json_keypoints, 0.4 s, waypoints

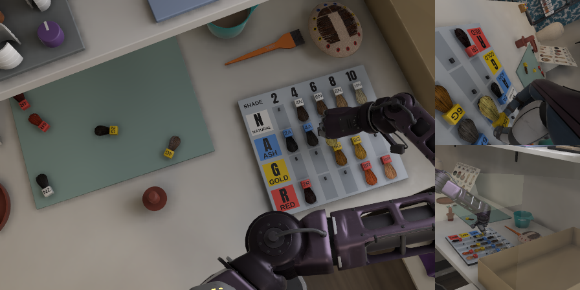R 134 -473 76, 31 -18 -93, 52 85 1, 7, tips 13 26 104, 13 54 105, 6 38 52, -9 36 47, -18 35 43. Base. Camera 128 -84 1130, 15 -17 -97, -75 -66 0
{"arm": {"points": [96.1, -451.0, 187.8, 126.5, -484.1, 75.7, 140.6, -461.2, 76.0], "thumb": [13.0, 26.2, 104.3], "index": [13.3, 53.9, 105.1], "middle": [5.7, 37.5, 52.3], "ring": [-8.8, 35.8, 46.7], "little": [-18.3, 35.1, 42.7]}, "base": [0.0, 0.0, 0.000]}

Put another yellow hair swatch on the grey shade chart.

{"arm": {"points": [13.9, -512.2, 179.8, 45.6, -542.5, 67.6, 56.0, -525.5, 67.7], "thumb": [13.8, 36.3, 101.6], "index": [14.5, 43.5, 101.9], "ring": [-9.0, 36.0, 46.3], "little": [-18.0, 35.1, 42.7]}, "base": [0.1, -0.1, 0.000]}
